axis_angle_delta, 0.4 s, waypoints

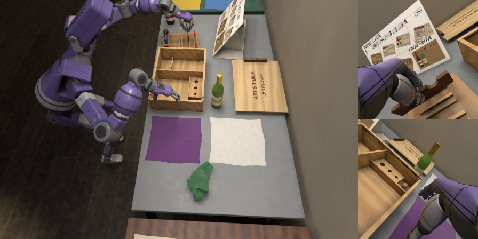R 515 -290 151, 0 0 -100, 100 0 0, 96, tips 15 -12 123, 21 106 124, 4 106 125, -13 107 122. L 697 291 116, 12 -1 -99, -99 7 -12, 3, tips 15 -37 124, 23 -55 125, 6 -55 125, -10 -43 55. Base. Camera 541 -1133 1202, 2 56 -83, 99 -10 -4

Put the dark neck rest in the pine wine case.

left position: 0.2 -2.3 4.9; rotation: -0.14 -0.07 -0.99 0.5; gripper: 0.0; thumb: 0.2 -2.1 -0.8; index: -0.1 0.9 -0.3; middle: -0.1 0.9 -0.4; ring: 0.0 0.0 0.0
